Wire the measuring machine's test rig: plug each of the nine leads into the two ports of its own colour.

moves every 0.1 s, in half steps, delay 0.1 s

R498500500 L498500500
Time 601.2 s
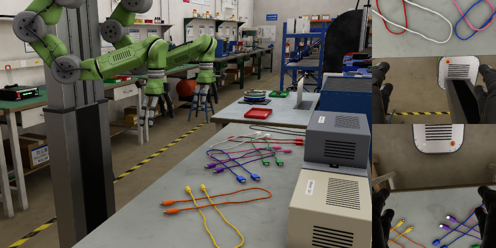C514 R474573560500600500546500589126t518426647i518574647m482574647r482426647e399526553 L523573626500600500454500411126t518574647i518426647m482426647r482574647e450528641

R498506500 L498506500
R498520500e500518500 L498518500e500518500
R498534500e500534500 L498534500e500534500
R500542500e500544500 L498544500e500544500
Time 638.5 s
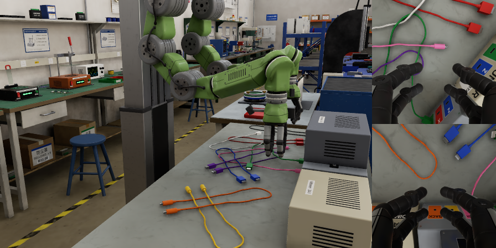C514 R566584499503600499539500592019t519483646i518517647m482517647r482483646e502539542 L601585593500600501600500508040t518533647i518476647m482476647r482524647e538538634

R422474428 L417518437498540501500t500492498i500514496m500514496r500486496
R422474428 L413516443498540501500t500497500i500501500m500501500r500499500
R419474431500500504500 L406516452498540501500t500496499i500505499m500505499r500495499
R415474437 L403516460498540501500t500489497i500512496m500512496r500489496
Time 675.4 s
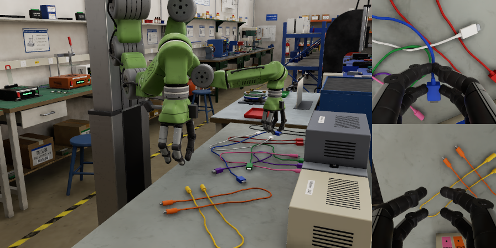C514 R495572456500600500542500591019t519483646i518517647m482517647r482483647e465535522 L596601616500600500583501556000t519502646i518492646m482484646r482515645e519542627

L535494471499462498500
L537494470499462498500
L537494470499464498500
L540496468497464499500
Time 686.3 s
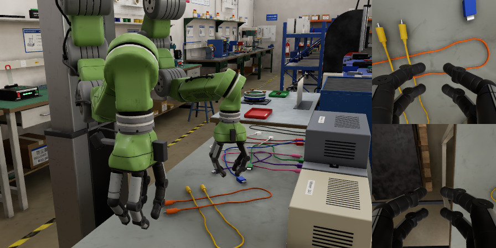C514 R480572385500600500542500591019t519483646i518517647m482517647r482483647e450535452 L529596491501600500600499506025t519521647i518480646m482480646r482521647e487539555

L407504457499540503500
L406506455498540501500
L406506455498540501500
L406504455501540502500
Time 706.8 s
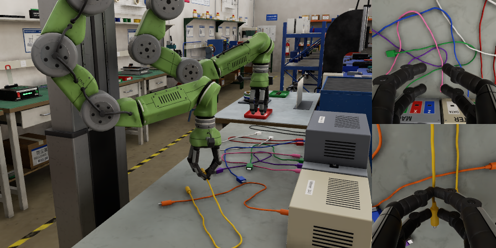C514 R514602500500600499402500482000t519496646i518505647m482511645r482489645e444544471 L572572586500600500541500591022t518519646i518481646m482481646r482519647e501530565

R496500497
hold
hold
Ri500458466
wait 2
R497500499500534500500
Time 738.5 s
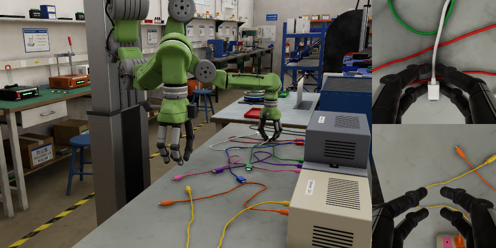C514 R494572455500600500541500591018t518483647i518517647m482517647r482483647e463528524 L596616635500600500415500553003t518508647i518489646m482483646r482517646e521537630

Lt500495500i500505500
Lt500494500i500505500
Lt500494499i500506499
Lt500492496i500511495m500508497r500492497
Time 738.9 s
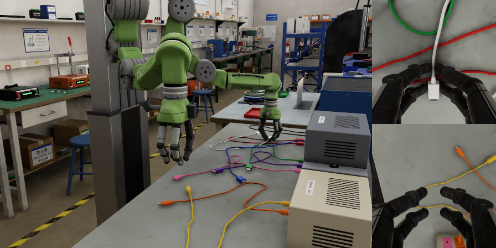C514 R494572455500600500541500591018t518483647i518517647m482517647r482483647e463528524 L596615635500600500415500553001t518507648i518490648m482483646r482517646e521537630

Lt500479488i500528484m500526488r500474488
Lt500469480i500542471m500539477r500461477
Lt500467477i500544466m500541473r500459473
Li500544467
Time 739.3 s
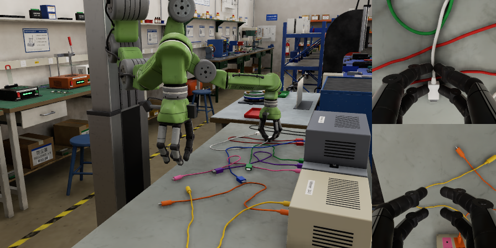C514 R494572455500600500541500591018t518483647i518517647m482517647r482483647e463528524 L596616635499600500415500553000t518506647i518491647m482486645r482514645e521537630

Lr500460474
L498502501m500540474
L498488501
L498470501t500468478
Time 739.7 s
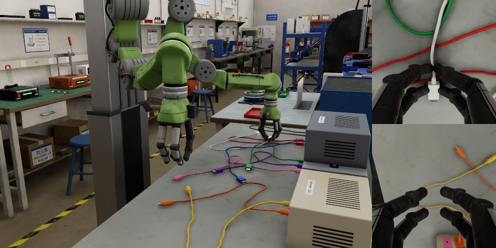C514 R494572455500600500542500591018t518483647i518517647m482517647r482483647e463528524 L596616635499600500415500553000t518506647i518491646m482487645r482514645e521537630

L500450500
L498442501
L498448501
L498462501
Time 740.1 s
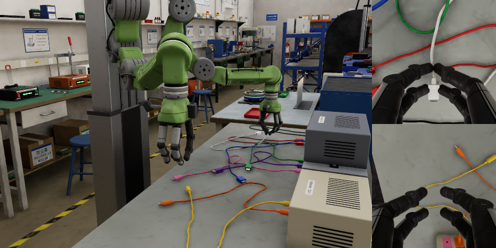C514 R494572455500600500542500591018t518483647i518517647m482517647r482483647e463528524 L596606635500600500415500553000t518506647i518491646m482487645r482514645e519535630

L500480500
hold
L499498503
hold
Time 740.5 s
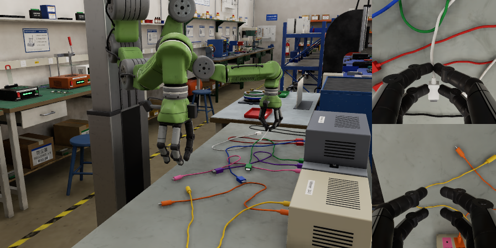C514 R494572455500600500542500591018t518483647i518517647m482517647r482483647e463528524 L596602634500600500415500553000t518506647i518491646m482487645r482514645e519533630

hold
hold
hold
Lt500496495i500511493
Lt500517501i500490501
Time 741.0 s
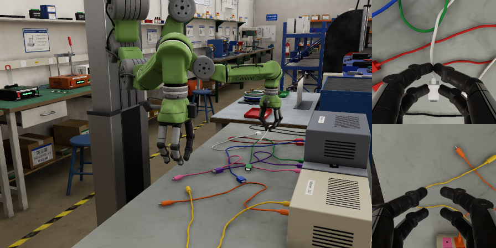C514 R494572455500600500541500591018t518483647i518517647m482517647r482483647e463528524 L596602635500600500415500552000t518506647i518491646m482487645r482514645e519533630

Lt500519502i500489502
Lt500522503i500486503
Lt500522501i500486502
Lt500521499i500487501
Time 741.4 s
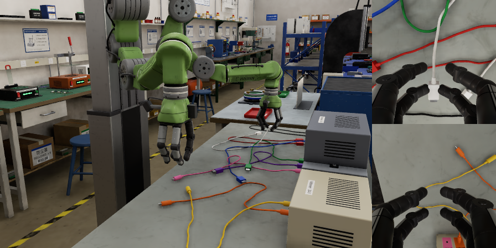C514 R494572455500600500541500591018t518483647i518517647m482517647r482483647e463528524 L596602635500600500415500552031t518527649i518480648m482487645r482514645e519533630

Lt500519498i500488500
Li500488500
hold
hold
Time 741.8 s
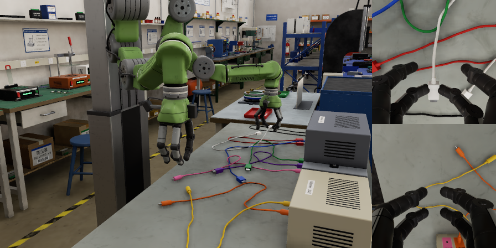C514 R494572455500600500542500591018t518483647i518517647m482517647r482483647e463528524 L596602635500600500415500552066t518548647i518466649m482487645r482514645e519533630

hold
hold
L506492513
L514484525
L521476535
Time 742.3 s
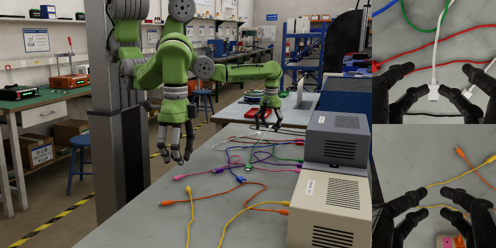C514 R494572455500600500541500591018t518483647i518517647m482517647r482483647e463528524 L596602635500600500415500553070t518549647i518463649m482487645r482514645e520533630

L521474536
L518478534
L515482526
L508488516
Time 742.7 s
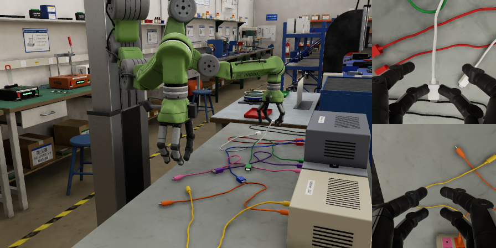C514 R494572456500600500541500591018t518483647i518517647m482517647r482483647e463528524 L600597642500600500415500553070t518549647i518463649m482487645r482514645e524531633

hold
hold
hold
hold
hold
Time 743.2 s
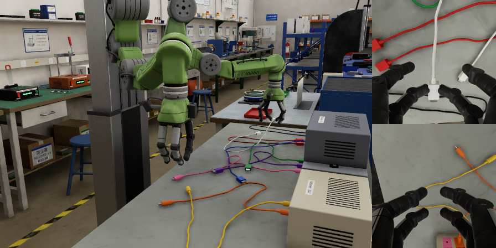C514 R494572455500600500542500591018t518483647i518517647m482517647r482483647e463528524 L602596644500600500415500552070t518549647i518463649m482487645r482514645e525530633

L497500499
hold
hold
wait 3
Lt500487500i500511498
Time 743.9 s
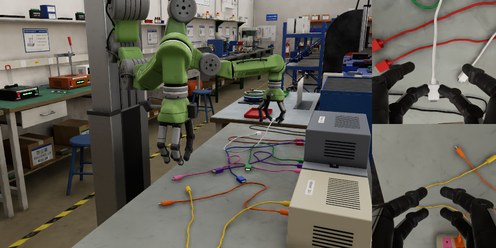C514 R494572455500600500541500591018t518483647i518517647m482517647r482483647e463528524 L601596644500600500415500552070t518549647i518463649m482487645r482514645e525530633

Lt500476501i500515499
Li500514499
Lt500479500i500512500
Lt500485499i500510499
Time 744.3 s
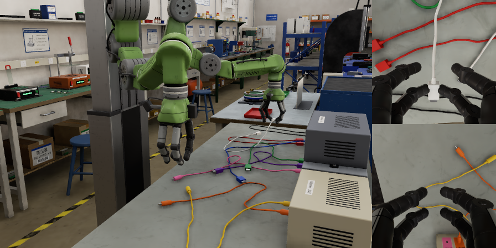C514 R494572456500600500541500591018t518483647i518517647m482517647r482483647e463528524 L601596644500600500415500552038t518529648i518475648m482487645r482514645e525530633

hold
hold
hold
hold
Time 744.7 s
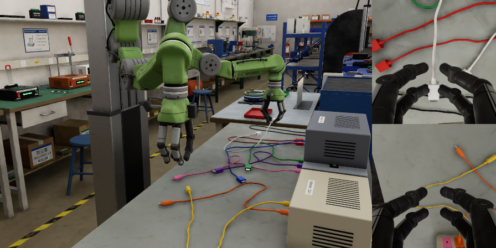C514 R494572456500600500542500591018t518483647i518517647m482517647r482483647e463528524 L601596644500600500415500552014t518515647i518484647m482487645r482514645e525530633

L498498501500540500500
L498498501499580498500
L498498501499600498500
L498500496500598500500
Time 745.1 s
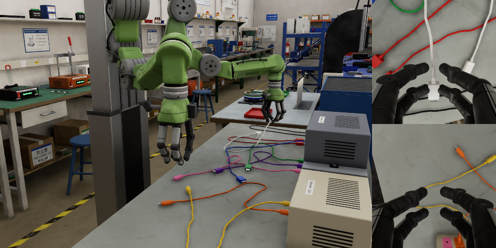C514 R494572455500600500541500591018t518483647i518517647m482517647r482483647e463528524 L601596644500600500439500579014t518515647i518485647m482487645r482514645e525531633

L501500478500572500500
L500500453500544500500
L500500429502532499500
L502498415502534499500
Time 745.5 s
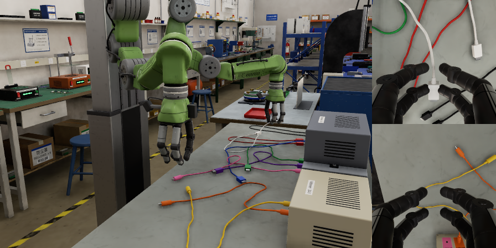C514 R494572456500600500542501591018t518483647i518517647m482517647r482483647e463528524 L602596638500600500481500598014t518515647i518485647m482487645r482514645e525533632

L503498408500536500500
L503498408500536500500
L502500409500536500500
L502500411499538498500
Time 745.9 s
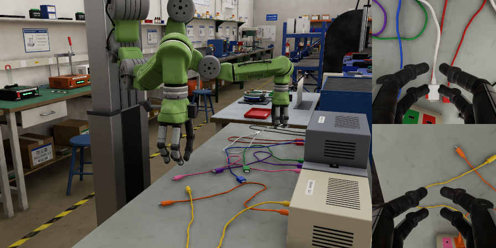C514 R494572455500600500541500591018t518483647i518517647m482517647r482483647e463528524 L603596619500600501506499600014t518515647i518485647m482487645r482514645e526533627

L502500411499538498500
L502500411500536500500
L509510414500534500500
L517522424499528498500
